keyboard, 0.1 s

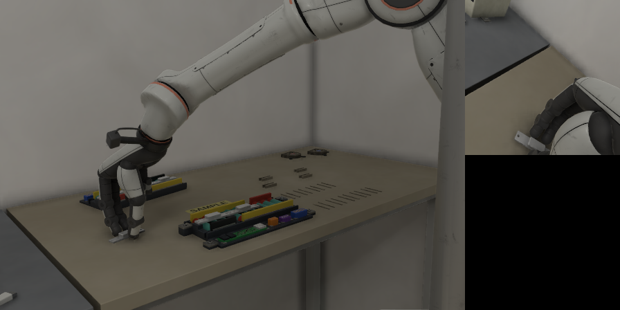R -224 327 882, 0 100 0, -74 0 67, 18, tips 21 45 177, 34 83 178, 8 85 178, -14 57 94, -31 56 84. Base. Camera 1149, -1 21 98, 100 3 0

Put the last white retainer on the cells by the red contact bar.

> x18 thumb 0 2 0 index 0 -2 0 middle 0 -2 0
